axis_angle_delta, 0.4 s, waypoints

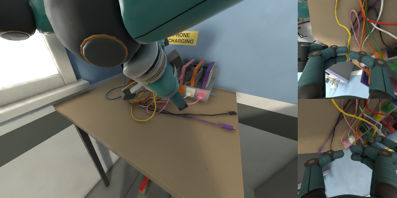R 452 108 116, 79 -10 -61, 48 73 49, 14, tips 0 -16 129, 12 15 130, -12 15 130. L 503 150 114, -16 -48 -86, 87 35 -36, 1, tips 0 11 129, 12 -6 130, -12 -8 130. Base. Head 29 32. Camera 187 43 253, 74 40 -53, 48 -88 0

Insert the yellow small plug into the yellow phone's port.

right position: 0.1 -3.9 0.3; rotation: 0.40 0.65 -0.64 24.3; gripper: 1.4; thumb: 0.0 0.0 0.1; index: 0.0 0.0 0.1; middle: 0.0 0.1 0.1
left position: -0.1 0.1 0.0; rotation: 0.05 0.06 1.00 0.5; gripper: 0.0; thumb: 0.0 -1.5 -1.0; index: 0.0 1.3 -0.8; middle: 0.0 1.2 -0.7
base: 0.0 0.0 0.0
